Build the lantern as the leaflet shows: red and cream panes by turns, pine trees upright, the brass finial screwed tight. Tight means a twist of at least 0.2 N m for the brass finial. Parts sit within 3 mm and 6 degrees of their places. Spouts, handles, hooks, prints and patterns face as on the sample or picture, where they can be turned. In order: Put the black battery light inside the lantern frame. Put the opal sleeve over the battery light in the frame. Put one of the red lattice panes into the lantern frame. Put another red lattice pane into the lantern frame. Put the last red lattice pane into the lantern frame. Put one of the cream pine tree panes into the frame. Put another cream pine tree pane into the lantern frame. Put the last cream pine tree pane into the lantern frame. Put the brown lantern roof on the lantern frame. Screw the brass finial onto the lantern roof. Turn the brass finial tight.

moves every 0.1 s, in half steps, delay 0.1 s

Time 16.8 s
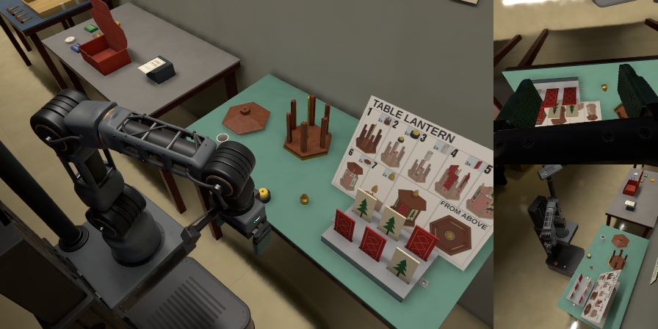C549 R481658344500600500426500567094e403604378

hold
R500496500
R500484500e500484500
R500470500e500468500
R500458500e500458500
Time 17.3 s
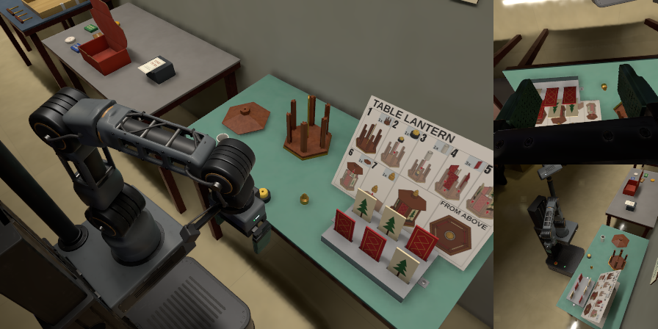C549 R481656344500600500426500567094e403603378

R500448500e500458500
R500448500e500458500
R500456500e500458500
R500460500e500458500
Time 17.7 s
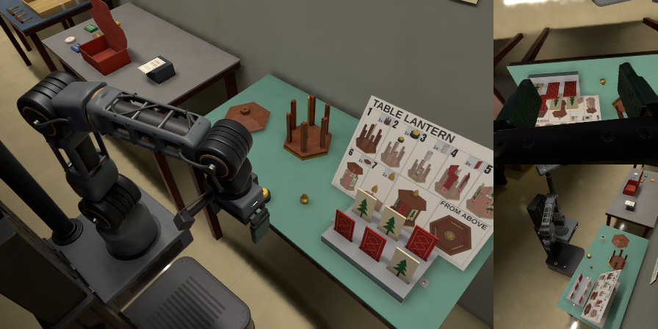C549 R481645344500600500426500567094e403594378

R500460500e500458500
R500458500e500458500
R500458500e500458500
R500458500e500458500
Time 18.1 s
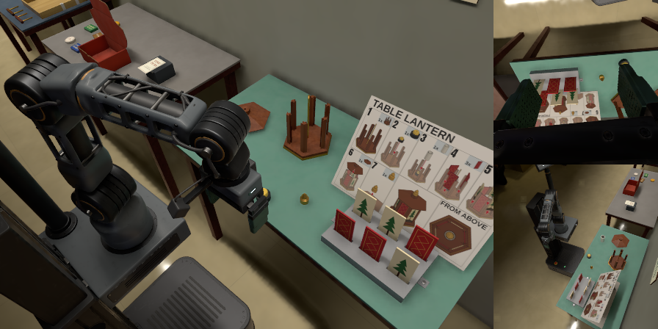C549 R481636344500600500426500567094e403585378

R500458500e500458500
R500464500e500458500
R500478500e500462500
R500492500
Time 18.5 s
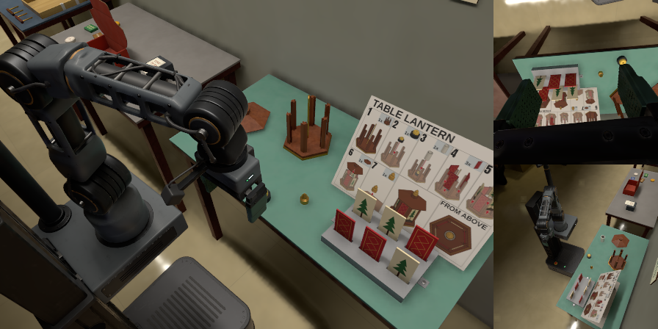C549 R481628344500600500426500567094e403576378

hold
hold
hold
hold
B502500498
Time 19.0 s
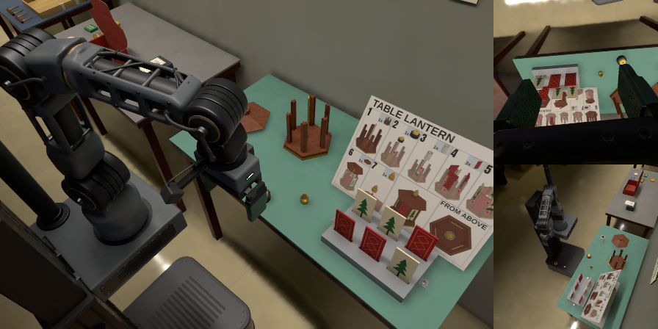C549 R481628344500600501426500567094e403574378

B510500489
B524499474
B540498458
B551498447
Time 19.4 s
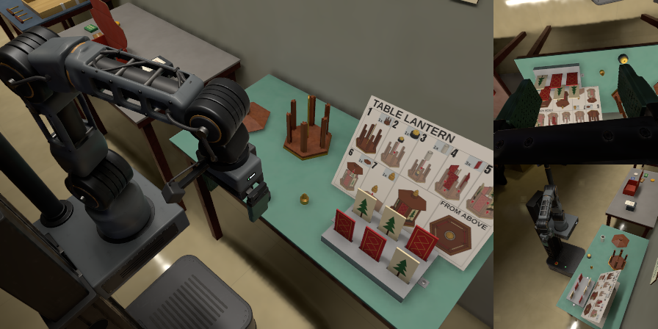C549 R483628344501600501428500570094e407574381

R502500500 B558497441
B559497438
B557497440
B550497449
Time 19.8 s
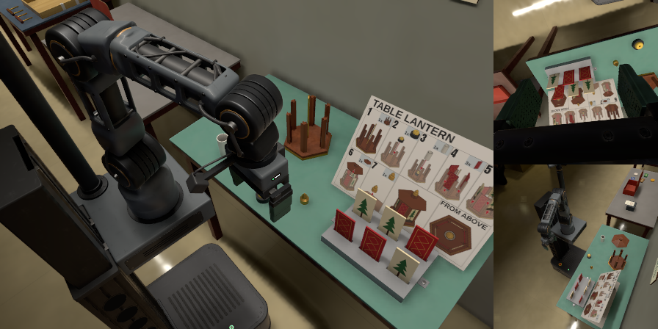C549 R494628344501600500441500581094e425574393

B539498461
B524499477
R498500498
R498498500
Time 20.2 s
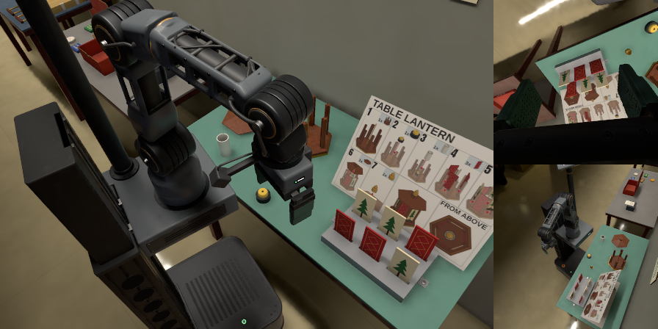C549 R503628343500600500451500587094e440574400

R498498500
hold
hold
hold
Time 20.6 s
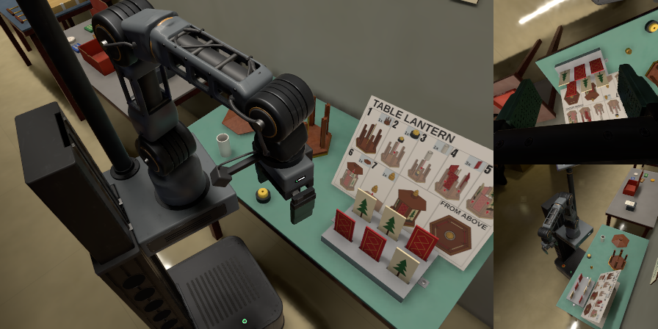C549 R503628343501600500451500587094e440574400

hold
hold
R497514514498500502500
R494530528496498504500
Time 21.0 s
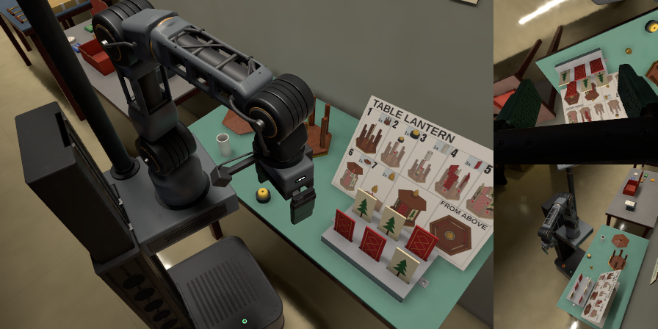C549 R503628343501600500451500587094e440574400

R491550549494496508500
R490564563495496510500
R488572571495496512500
R487576575493494512500
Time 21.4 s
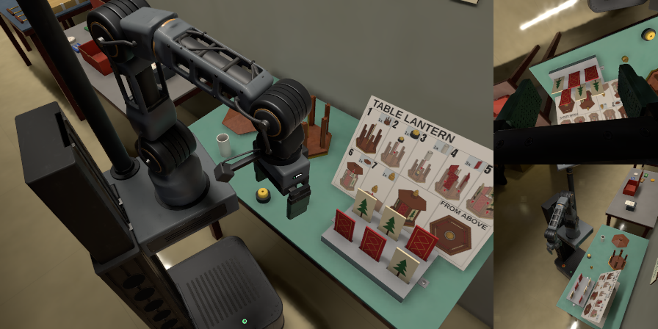C549 R501638352495600497450500586094e436574404

R487578575493494512500
R487576575493494512500
R489576575493494512500
R489576575493496512500
